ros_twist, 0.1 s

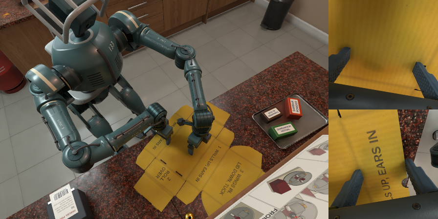R 430 -33 14, 3 0 -100, -100 0 -3, 70. L 578 45 15, 2 0 -100, 1 100 0, 103. Base. Camera 713 -310 849, -37 41 -84, 79 62 -5

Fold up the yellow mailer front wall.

right_twist: {linear: {x: -0.001, y: 0.000, z: 0.050}, angular: {x: 0.01, y: -0.08, z: 0.00}}
right_gripper: {position: 0.070}
left_twist: {linear: {x: 0.000, y: 0.000, z: 0.000}, angular: {x: 0.00, y: 0.00, z: 0.00}}
left_gripper: {position: 0.104}
cmd_vel: {linear: {x: 0.000, y: 0.000}, angular: {z: 0.00}}
